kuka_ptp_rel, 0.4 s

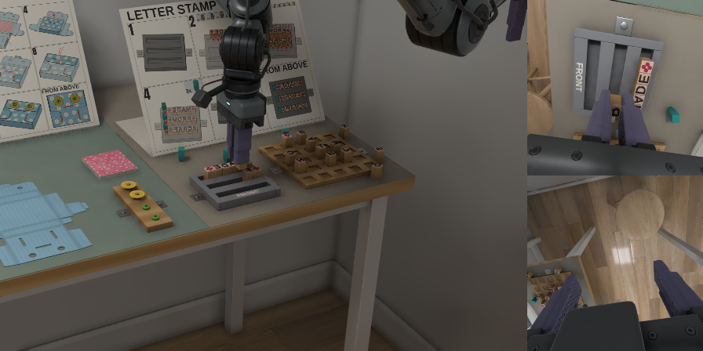R joints 44 -14 -15 63 1 -109 19, 617 -31 317, 0 0 -100, 0 -100 0, 94. L joints 25 57 -84 118 -52 -51 129, 185 234 72, 0 0 -100, 3 100 0, 15. Torso joints 772. Base. Camera -544 -1035 794, 47 75 -46, 86 -50 5

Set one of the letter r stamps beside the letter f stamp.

L: PTP_REL {A1 -0.37, A2 -0.29, A3 -0.14, A4 -0.19, A5 0.43, A6 -0.53, A7 0.64}
L: GRIP(7.8)
